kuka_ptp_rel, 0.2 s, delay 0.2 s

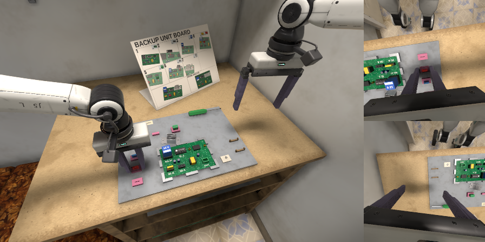R joints 119 40 -123 82 113 -81 34, 529 -280 160, 0 0 -100, 0 100 0, 128. L joints 104 32 -116 112 -86 68 -92, 402 126 36, 0 0 -100, -21 98 0, 35. Torso joints 375. Base. Head -4 46. Camera 150 -6 495, 69 -5 -72, -7 -100 0

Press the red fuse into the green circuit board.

L: GRIP(0.7)
